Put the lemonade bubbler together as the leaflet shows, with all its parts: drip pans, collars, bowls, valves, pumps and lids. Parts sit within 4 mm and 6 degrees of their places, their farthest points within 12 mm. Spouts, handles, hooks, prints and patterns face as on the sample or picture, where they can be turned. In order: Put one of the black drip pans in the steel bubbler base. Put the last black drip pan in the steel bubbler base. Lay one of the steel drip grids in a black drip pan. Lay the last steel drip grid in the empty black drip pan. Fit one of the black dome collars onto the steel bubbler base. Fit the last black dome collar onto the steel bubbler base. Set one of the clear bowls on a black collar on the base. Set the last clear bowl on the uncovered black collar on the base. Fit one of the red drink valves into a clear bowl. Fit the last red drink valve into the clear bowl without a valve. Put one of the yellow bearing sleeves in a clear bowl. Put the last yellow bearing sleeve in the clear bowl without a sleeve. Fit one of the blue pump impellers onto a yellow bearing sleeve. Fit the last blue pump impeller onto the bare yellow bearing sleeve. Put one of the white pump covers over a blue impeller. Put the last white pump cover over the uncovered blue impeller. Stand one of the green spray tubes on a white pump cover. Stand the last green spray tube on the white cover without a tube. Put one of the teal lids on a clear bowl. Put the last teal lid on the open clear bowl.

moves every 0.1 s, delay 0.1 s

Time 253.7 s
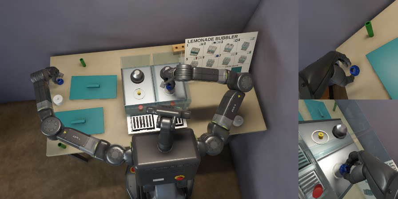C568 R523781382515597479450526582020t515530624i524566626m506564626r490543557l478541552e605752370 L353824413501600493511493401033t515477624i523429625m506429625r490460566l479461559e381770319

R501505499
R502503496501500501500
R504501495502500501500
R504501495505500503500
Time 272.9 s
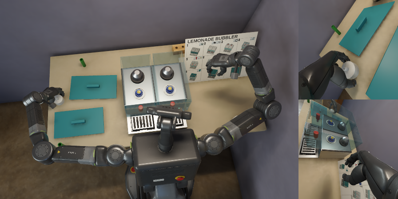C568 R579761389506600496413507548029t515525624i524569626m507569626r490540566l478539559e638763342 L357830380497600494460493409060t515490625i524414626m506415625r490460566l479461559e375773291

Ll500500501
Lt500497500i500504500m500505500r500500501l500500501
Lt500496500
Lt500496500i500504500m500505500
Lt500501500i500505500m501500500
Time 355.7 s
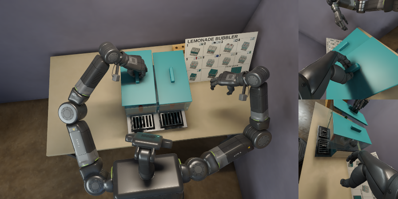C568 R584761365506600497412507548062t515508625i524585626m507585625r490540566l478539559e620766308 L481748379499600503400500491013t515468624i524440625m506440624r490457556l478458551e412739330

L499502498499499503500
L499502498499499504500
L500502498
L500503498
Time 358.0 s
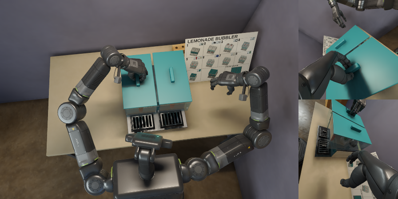C568 R583761365506600497412507548062t515508625i524585626m507585625r490540566l478539559e620766308 L481755379498600500401498490020t515471625i524436625m506436625r490457556l478458551e410742331

Lt500504500i500496500r500503504l500501503
Li500497500m500497500r500502507l501502505
Li500498500l500501504
L500493498r500500504
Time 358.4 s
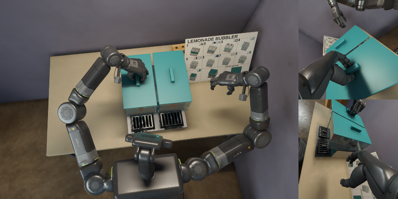C568 R584761365506600497412507548062t515508625i524585626m507585625r490540566l478539559e620766308 L481755379498600500401498490027t515475624i524432625m506432625r490460563l478460556e410742331

L499485498l500500502
L497471498r500500502e512481495
L492459496t500501500i500499500m500498500r500500502l500500502e516474493
L479459491t500507500i500493500m500493500e505480491
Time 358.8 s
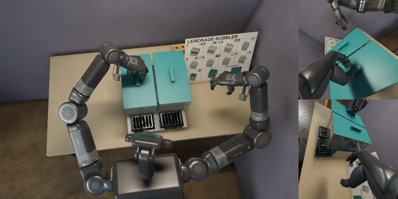C568 R583760365506600497412507548062t515508625i524585626m507585625r490540566l478539559e620766308 L480744378498600500401498490028t515475624i524432625m506432625r490460565l478460558e414736329

L463471486t500512500i500488500m500488500l501500501e486490489
L451483483t500516500i500484500m500484500
L448491481t500515500i500485500m500485500
L448495481
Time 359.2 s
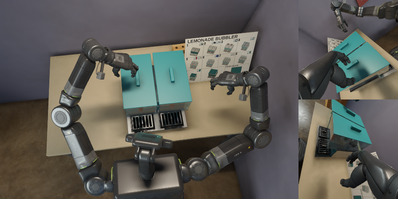C568 R583760365506600497412507548062t515508625i524585626m507585625r490540566l478539559e620766308 L462736372499600500401499490061t515491625i524415625m506415625r490460566l479460559e403734324

L449495481i500496500
L451495482m500499500e471504482
L455495483
L464496486
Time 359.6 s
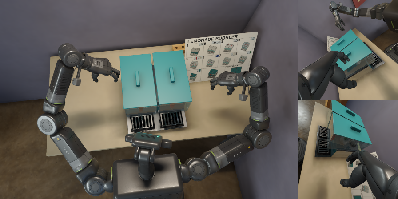C568 R583761364506600497412507548062t515508625i524585626m507585625r490540566l478539559e620766308 L442734366499600500401499490070t515496625i524411625m506411625r490460566l479460559e390736317

L476497491
L487498495
hold
hold
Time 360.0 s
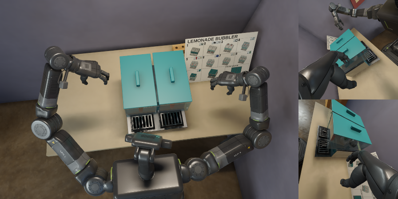C568 R584761365506600497412507548062t515508625i524585626m507585625r490540566l478539559e620766308 L435734363498600500401498490070t515496625i524411625m506411625r490460566l479460559e387737315

hold
hold
hold
hold
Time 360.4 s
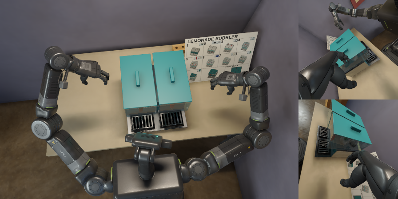C568 R584761365506600497412507548062t515508625i524585626m507585625r490540566l478539559e620766308 L435734363498600500401498490070t515496625i524411625m506411625r490460566l479460559e387737315

hold
hold
hold
hold
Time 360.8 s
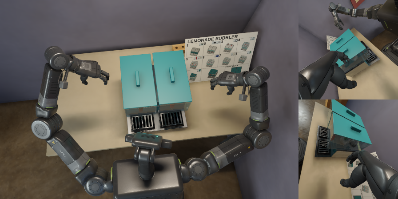C568 R583761365506600497412507548062t515508625i524585626m507585625r490540566l478539559e620766308 L435734363498600500401498490070t515496625i524411625m506411625r490460566l479460559e387737315

done
